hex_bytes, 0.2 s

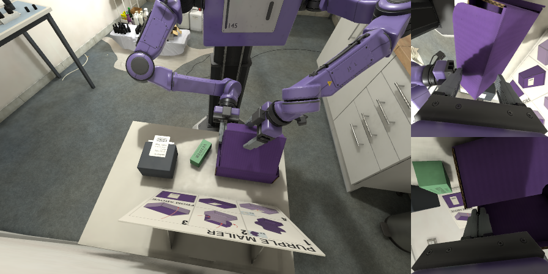R 73 584 365, -15 29 -94, 99 -1 -16, 6. L 152 510 340, -36 92 14, -15 9 -98, 75. Base. Camera 693, 1 84 54, 100 -2 0

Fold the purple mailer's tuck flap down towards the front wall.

800800800800800800FEC84088D87086F7F57ED344800800800
